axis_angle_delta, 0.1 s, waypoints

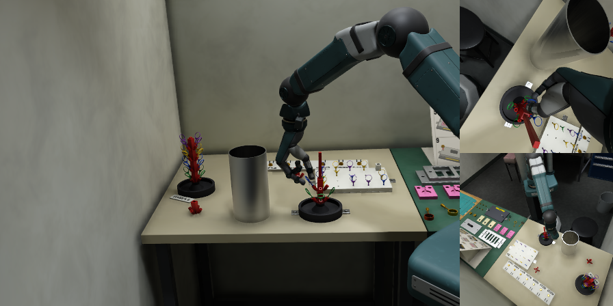R 600 5 103, -44 -35 -83, 69 46 -56, 5, tips 15 33 124, 16 61 125, 6 44 74. Base. Camera -373 868 653, 79 -51 -34, -57 -82 -8

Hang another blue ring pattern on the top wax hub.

position: 0.3 0.3 0.6; rotation: -0.28 0.08 -0.96 0.5; gripper: 0.5; thumb: 0.0 -0.1 0.0; index: 0.0 0.1 0.0; middle: 0.0 0.0 0.0
base: 0.0 0.0 0.0
